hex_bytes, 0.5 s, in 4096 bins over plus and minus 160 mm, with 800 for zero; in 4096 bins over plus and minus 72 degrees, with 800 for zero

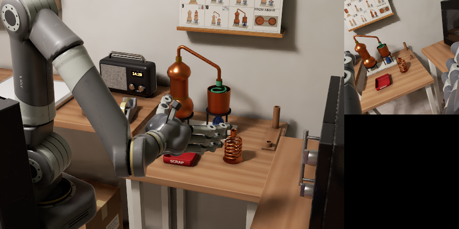R 45 550 1157, 53 7 85, 78 36 -52, 152, tips 0 -92 176, 30 90 178, 0 90 178, -30 90 178. Base. Camera 939, -1 42 91, 100 2 0

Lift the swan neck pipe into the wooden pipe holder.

A5A7157D5800800800000800800800800800800800800800800800800800800800
